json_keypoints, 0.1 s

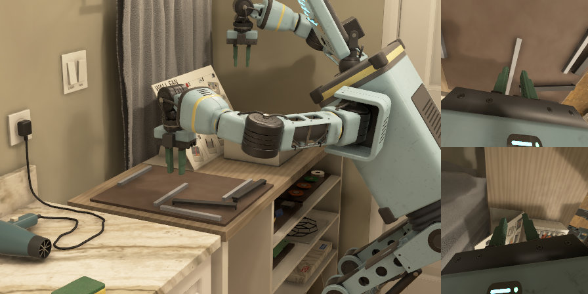R 611 -265 266, 1 0 -100, -96 -29 -1, 32. L 524 457 81, -1 -1 -100, -100 6 1, 26. Base. Camera -333 2147 706, 38 -88 -28, -92 -39 0
{"right": {"points": [609.4, -265.0, 385.6, 636.0, -257.2, 265.9, 585.8, -272.7, 265.3]}, "left": {"points": [525.4, 458.1, 201.1, 501.5, 458.6, 81.3, 547.2, 455.9, 80.9]}, "base": [0.0, 0.0, 0.000]}

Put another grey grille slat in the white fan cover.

{"right": {"points": [609.7, -265.1, 385.8, 636.3, -257.4, 266.1, 586.1, -272.9, 265.5]}, "left": {"points": [528.4, 490.5, 188.1, 504.8, 491.5, 68.2, 550.5, 488.8, 67.9]}, "base": [0.0, 0.1, 0.000]}
